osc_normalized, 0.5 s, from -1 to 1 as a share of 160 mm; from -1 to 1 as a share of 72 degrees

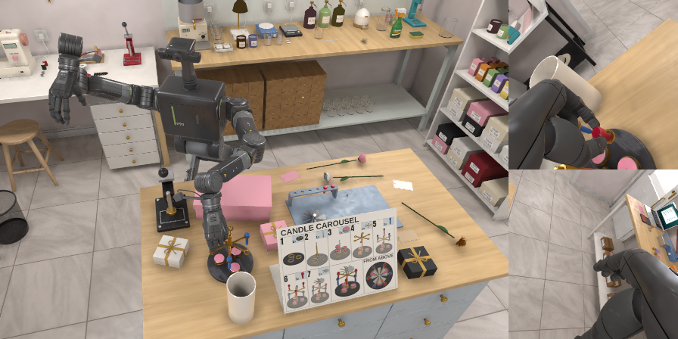R 481 -249 454, 0 0 -100, 100 0 0, 96, tips 15 -12 123, 21 106 124, 4 106 125, -13 107 122, -28 104 102. L 714 301 153, 1 1 -100, -91 -42 -1, 3, tips 15 -34 124, 16 -60 125, 6 -45 63, -10 -43 56, -22 -42 51. Base. Camera 1431 575 1186, -73 -14 -67, -21 98 2

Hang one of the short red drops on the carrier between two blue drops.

[0.000, 0.000, 0.000, 0.000, 0.000, 0.000, -1.00, 0.000, 0.000, 0.000, 0.000, 0.000, 0.000, 0.000, 0.000, 0.000, 0.000, 0.000, 0.000, 0.000, 0.000, 0.000, -0.016, -0.014, -0.098, 0.000, 0.000, 0.000, 1.00, 0.000, 0.000, 0.000, 0.000, 0.000, 0.000, 0.000, 0.000, 0.000, 0.000, 0.000, 0.000, 0.000, 0.000, 0.000, 0.000, 0.000, 0.000]
